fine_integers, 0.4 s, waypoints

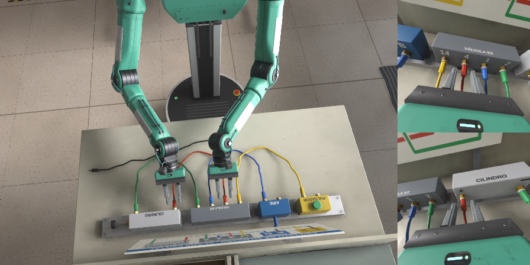R 785 -187 71, 83 3 -55, 4 -100 0, 33. L 780 12 67, 82 1 -57, 1 -100 0, 33. Base. Camera 1095 -60 1326, -42 -1 -91, 8 100 -4
78456,-18735,7147,-27548,-488,-14752,3309,77996,1202,6682,-27798,-93,-14522,3320,0,0,0

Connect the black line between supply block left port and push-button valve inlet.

78629,-18675,6996,-27569,-494,-14715,3309,78209,1021,6609,-27800,-93,-14517,3320,20,2,0
